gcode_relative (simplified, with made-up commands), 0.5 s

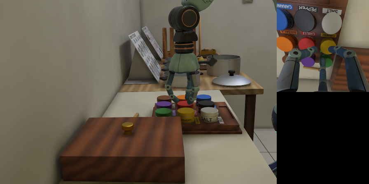R 362 186 98, 0 0 -100, 31 95 0, 35, tips 0 -25 147, 22 13 146, -22 13 146. Base. Camera 300 1046 367, 23 -93 -27, -97 -23 -6

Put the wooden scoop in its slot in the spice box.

G91 G1 X27.1 Y-3.8 Z0.2 A-0.2 B-0.2 C-20.1 S35.7
